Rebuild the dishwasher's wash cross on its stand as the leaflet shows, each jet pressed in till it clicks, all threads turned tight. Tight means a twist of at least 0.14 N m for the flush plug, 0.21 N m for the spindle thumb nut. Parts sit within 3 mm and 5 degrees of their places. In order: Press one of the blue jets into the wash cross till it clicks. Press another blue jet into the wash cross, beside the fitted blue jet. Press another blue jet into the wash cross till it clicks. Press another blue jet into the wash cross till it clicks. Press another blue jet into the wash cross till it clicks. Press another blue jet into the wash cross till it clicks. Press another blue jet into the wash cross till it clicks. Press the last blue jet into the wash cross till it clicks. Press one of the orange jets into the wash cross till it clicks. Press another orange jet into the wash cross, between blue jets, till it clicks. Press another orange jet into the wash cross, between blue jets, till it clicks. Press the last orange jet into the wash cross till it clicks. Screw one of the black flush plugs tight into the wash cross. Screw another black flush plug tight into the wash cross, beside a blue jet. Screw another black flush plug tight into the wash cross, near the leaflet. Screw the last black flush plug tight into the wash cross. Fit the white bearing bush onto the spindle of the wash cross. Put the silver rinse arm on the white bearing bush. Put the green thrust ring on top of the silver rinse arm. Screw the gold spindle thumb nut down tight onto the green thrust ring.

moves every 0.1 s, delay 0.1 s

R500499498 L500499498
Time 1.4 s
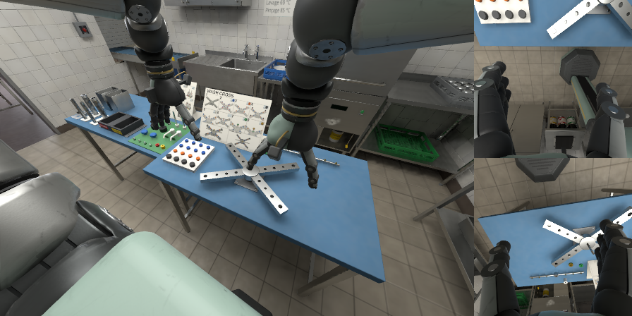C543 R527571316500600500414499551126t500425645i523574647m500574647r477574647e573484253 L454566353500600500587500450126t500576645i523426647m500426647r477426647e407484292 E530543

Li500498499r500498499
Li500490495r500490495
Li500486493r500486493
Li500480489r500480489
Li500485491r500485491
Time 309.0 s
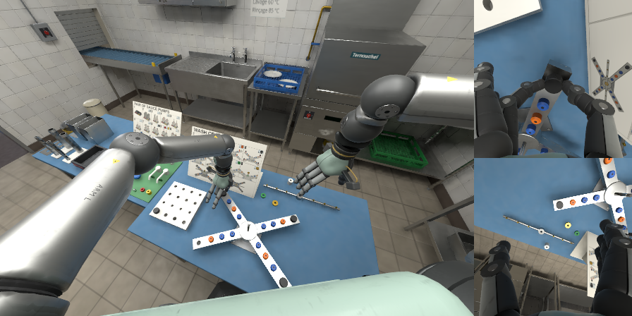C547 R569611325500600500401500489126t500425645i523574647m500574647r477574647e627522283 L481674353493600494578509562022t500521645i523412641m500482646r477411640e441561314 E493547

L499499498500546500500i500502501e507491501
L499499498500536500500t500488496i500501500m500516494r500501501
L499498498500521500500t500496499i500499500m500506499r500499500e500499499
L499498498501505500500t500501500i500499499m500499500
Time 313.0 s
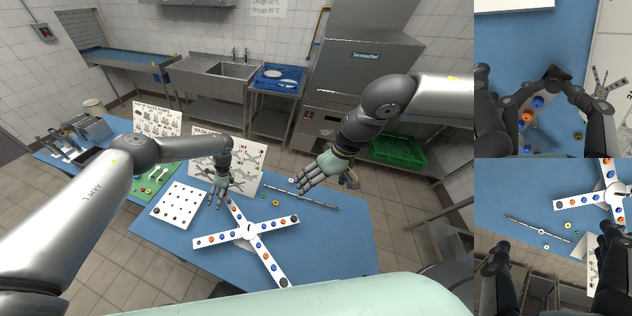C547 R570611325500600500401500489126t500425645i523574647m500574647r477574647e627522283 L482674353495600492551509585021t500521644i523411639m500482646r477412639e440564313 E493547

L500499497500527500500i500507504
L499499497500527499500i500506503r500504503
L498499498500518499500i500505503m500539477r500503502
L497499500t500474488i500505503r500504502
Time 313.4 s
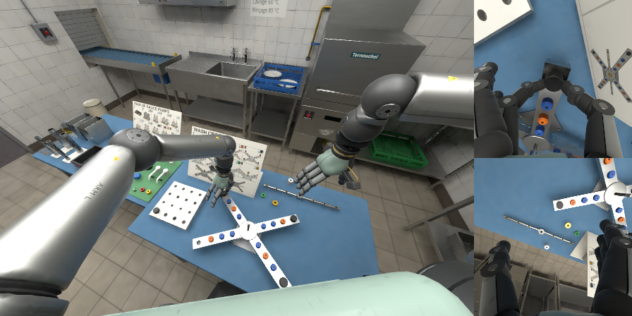C547 R569611325500600500401500489126t500425645i523574647m500574647r477574647e627522283 L482674353493600494576509564020t500520644i523418643m500483646r477416642e441562314 E493547

Lr500505503
hold
Lt500480492m500530485r500502501
Lt500493498i500499500m500511496r500499499
L497498500t500501500i500499499m500500501r500498498
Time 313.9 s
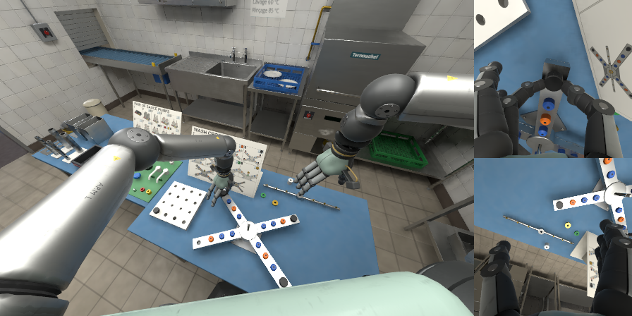C547 R569611325500600500401500489126t500425645i523574647m500574647r477574647e627522284 L482674353493600494578509562020t500520644i523422645m500483646r477421644e441562314 E493547

Lm500499500
L497497500
Lt500500499m500500499
L498494499t500502499m500498499
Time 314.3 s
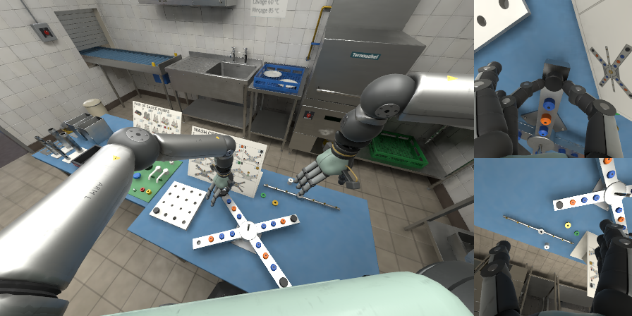C547 R569611325500600500401500489126t500425645i523574647m500574647r477574647e627522283 L482673353493600494578509562025t500523644i523421644m500480647r477419643e441561314 E493547

L498482499t500506500i500492496m500493500r500493497
L494472498t500507500i500487493r500487493
L476476493500499500500t500505501i500486492r500484490
L457487489t500502501i500487491r500487491
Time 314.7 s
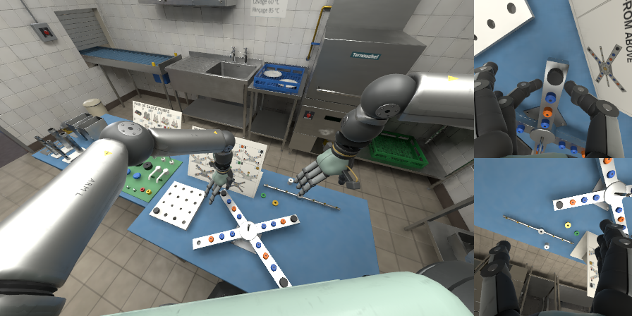C547 R569611325500600500401500489126t500425645i523574647m500574647r477574647e627522283 L479665353493600494578509562036t500528644i523412640m500475646r477410638e433555314 E493547

L445498488500498500500i500489492r500491493
L440505487500498500500i500492493
L439508486500498500500i500495496r500497497
L439508486500498500500
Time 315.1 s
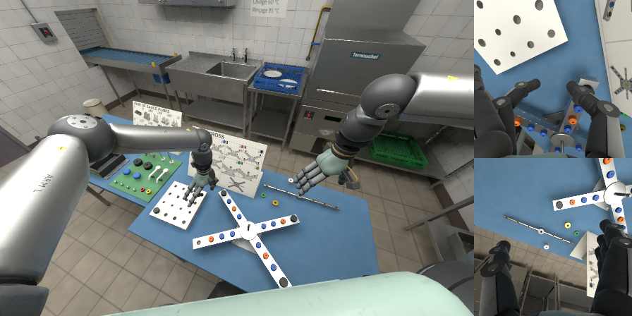C547 R569610325500600500401500489126t500425645i523574647m500574647r477574647e627522283 L459664348493600494576509564038t500529645i523400632m500474646r477400631e417553311 E493547

L441508486500498500500e459498483
L440508485500498500500r500500501e461497481
L441508486500498500500r500499500e464499480
L440509486500498500500e463507477
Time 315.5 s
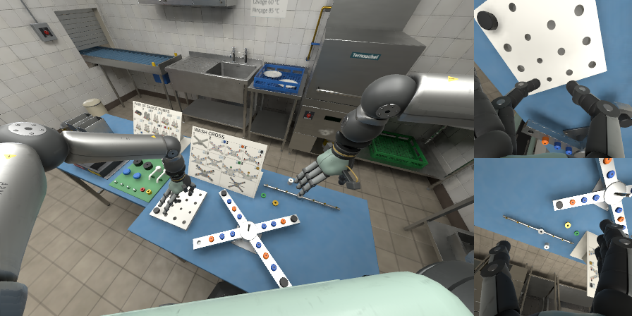C547 R570611325500600500401500489126t500425645i523574647m500574647r477574647e628522283 L433669342493600494574509566038t500529645i523398629m500473646r477398629e397552303 E493547

L441508487500498500500e465510475
L444507488500498500500
L455506489500498500500
L467504491
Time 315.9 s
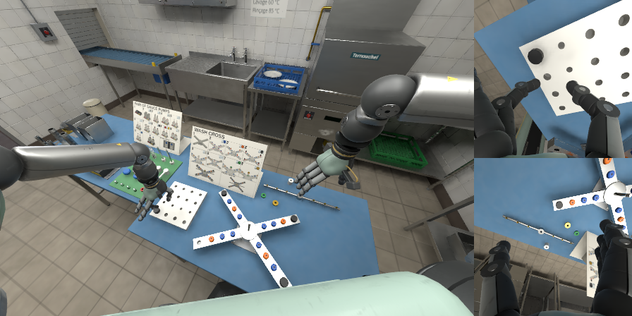C547 R570611325500600500401500489126t500425645i523574647m500574647r477574647e628522283 L405673336494600493572509569038t500529645i523398629m500473646r477398630e380554290 E493547

L483502495e492506491
L495500498
hold
hold
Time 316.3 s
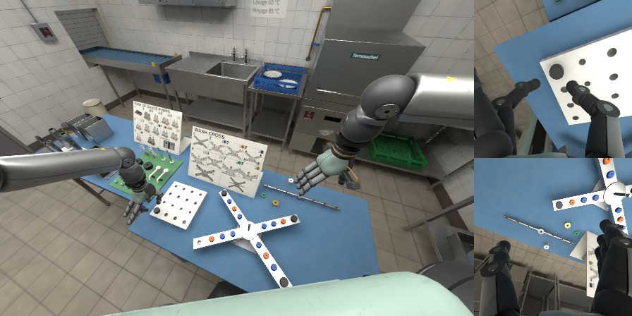C547 R570611325500600500401500489126t500425645i523574647m500574647r477574647e628522284 L399674335494600493572509569038t500529645i523398629m500473646r477398630e378556287 E493547

hold
hold
L501499499
L501499500
hold
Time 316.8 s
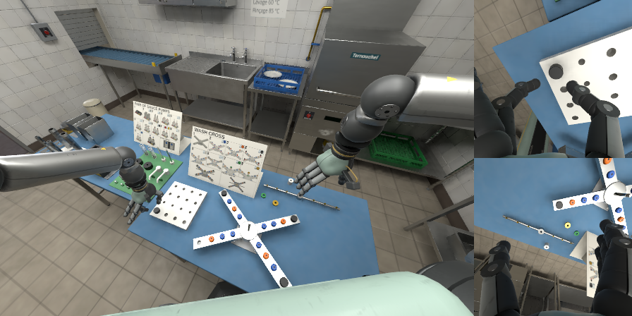C547 R570611325500600500401500489126t500425645i523574647m500574647r477574647e628522284 L399674335494600493572509569038t500529645i523398629m500473646r477398630e378556287 E493547

hold
hold
L501507499500500501500t500499500m500501500
L501514499t500495499i500502501m500506499r500501500
L500515499t500498500i500499500m500501500r500499499
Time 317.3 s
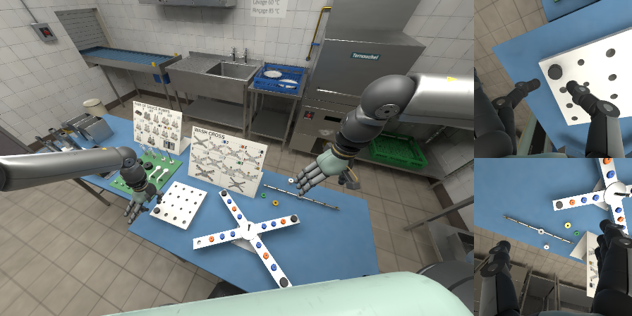C547 R570611325500600500401500489126t500425645i523574647m500574647r477574647e628522284 L399675335493600493572510569038t500529645i523398629m500474646r477398630e378556288 E493547

L500513499t500497500i500499500m500503500
L500512498t500500501i500498499m500498500r500496496
L500510499t500499500m500501500r500497497
L500510499501500500500t500496500m500504500
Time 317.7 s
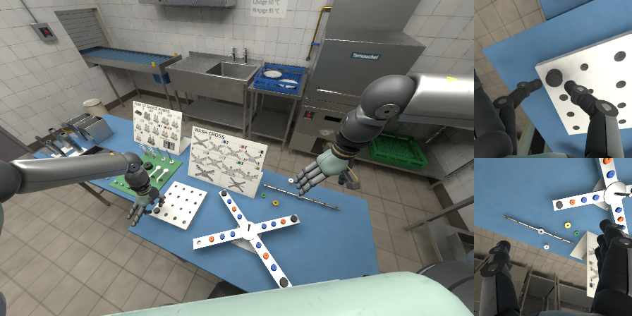C547 R570611325500600500401500489126t500425645i523574647m500574647r477574647e628522283 L399681335493599493571510569032t500526645i523397629m500476646r477400631e380560289 E493547

L500509499t500494500m500504501
L499505499m500504501
L500501499t500495500m500504500
Lt500498499
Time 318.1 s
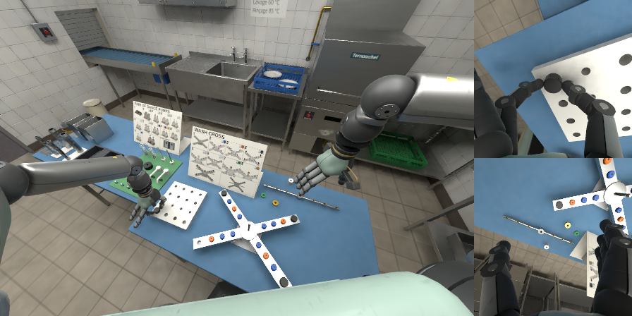C547 R570611325500600500401500489126t500425645i523574647m500574647r477574647e628522283 L400685335493600494572510569026t500522645i523397629m500479647r477400632e381563290 E493547

Lt500495498i500502502m500509497r500499499
L499501498t500492497i500506505m500515495r500503502
Lt500491497i500507506m500515494r500506505
L499499498t500490497i500507505m500515494r500506505
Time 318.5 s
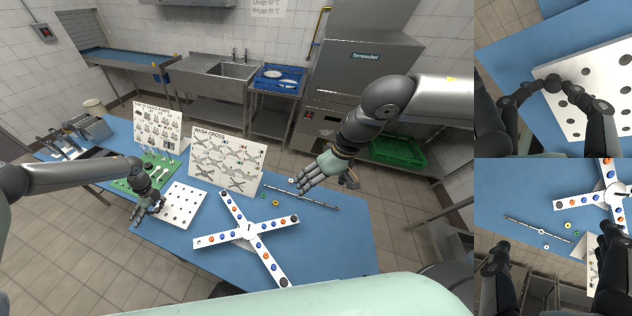C547 R570611325500600500401500489126t500425645i523574647m500574647r477574647e628522284 L399685335493600494572509569023t500521645i523399631m500480647r477402633e381563290 E493547

L499494498i500506505m500515495r500504503
L500487499i500507505m500514495r500503502
L501479499500499500500i500507504r500503502
L504474497500496500500
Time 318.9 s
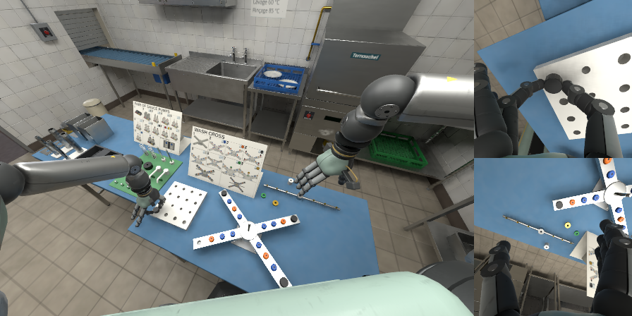C547 R570611325500600500401500489126t500425645i523574647m500574647r477574647e628522283 L399682335493600494571510569023t500521645i523409638m500481646r477410639e379560289 E493547

L515476489500485500500i500505503r500502501
L527482481499472500500i500507504r500502501
L534488478499465500500i500507504r500503501e500500500
L536491477499464500500i500505502r500504502
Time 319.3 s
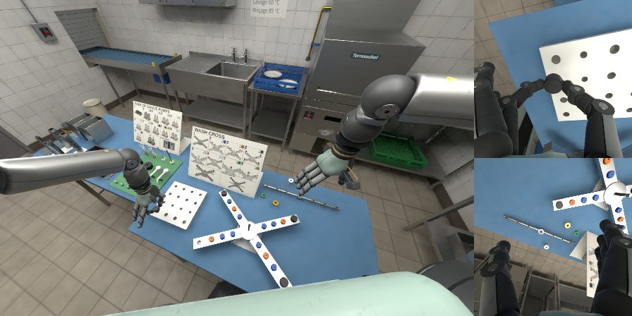C547 R570611325500600500401500489126t500425645i523574647m500574647r477574647e628522284 L406673331494600492554510584023t500521645i523415642m500481646r477412640e377557287 E493547

L538492476499463500500i500503501r500505503
L537493476500462500500i500502501r500506503
L536492476500462499500
L536492475499463499500
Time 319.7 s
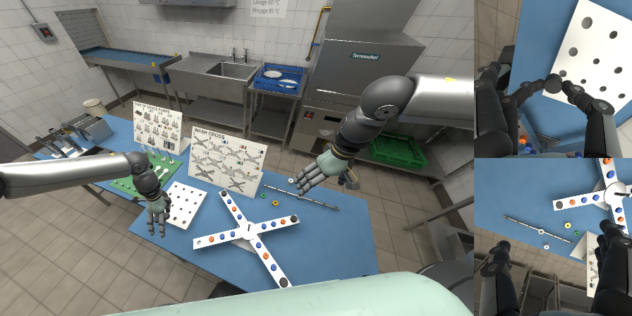C547 R570611325500600500401500489126t500425645i523574647m500574647r477574647e628522284 L424670320500600491494509599023t500521645i523421645m500481646r477418644e376561285 E493547

L536492475499463500500i500502500r500502501e503505503
L537493476499462500500
L537492477499462500500
L537492476500462500500
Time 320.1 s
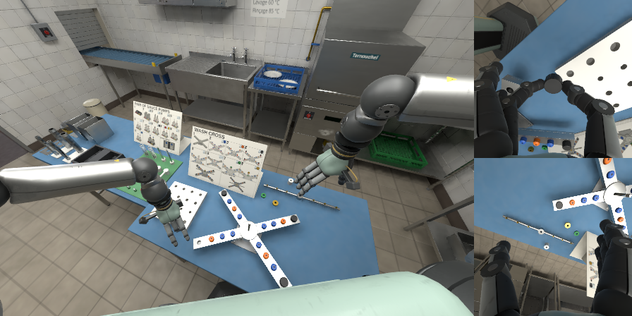C547 R570611325500600500401500489126t500425645i523574647m500574647r477574647e628522284 L439667311504600492447509584023t500521645i523423645m500481646r477421645e377562286 E493547

L535493477500464499500
L532494478499466499500e512507510
L526494482499472500500
L519495486500480500500
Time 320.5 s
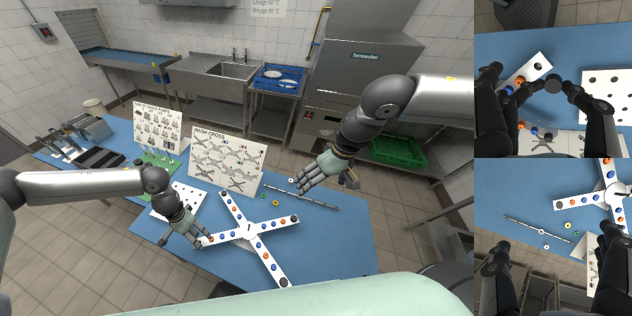C547 R570611325500600500401500489126t500425645i523574647m500574647r477574647e628522284 L454664302508600495411510545023t500521645i523423645m500481646r477421645e381566290 E493547

L510498492500490499500
L503499497500497499500
hold
L498499499500500500500
